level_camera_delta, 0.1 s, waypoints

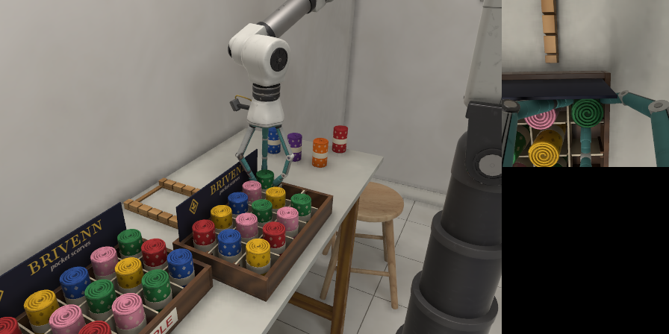R 22 458 830, -2 100 3, 88 1 47, 44, tips 0 -26 199, 25 15 199, -25 15 199. Base. Camera 531, -1 46 89, 100 2 0

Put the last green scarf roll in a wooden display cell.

R500500500500500500510t500493500i503502500m496502500 B500500500
